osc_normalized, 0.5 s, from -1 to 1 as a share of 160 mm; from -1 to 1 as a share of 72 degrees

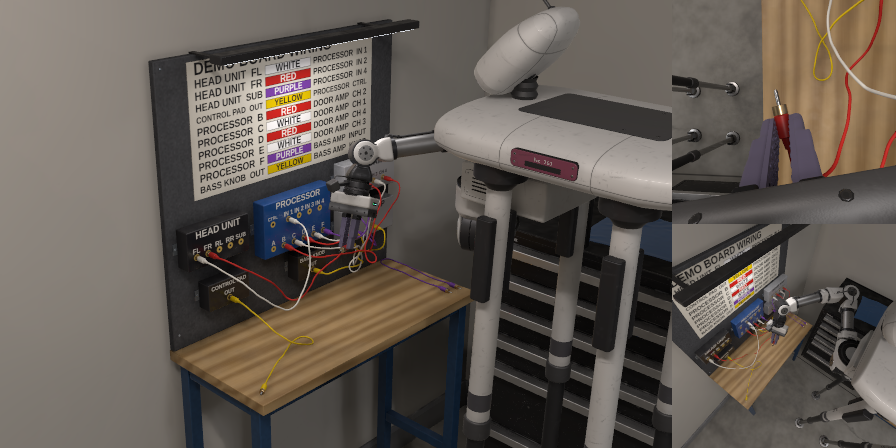R 603 54 260, -11 37 -92, 98 21 -4, 11. Camera -781 1483 1117, 65 -66 -38, -71 -71 0

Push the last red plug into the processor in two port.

[0.436, -0.201, 0.087, -0.009, -0.009, -0.606, 1.00]
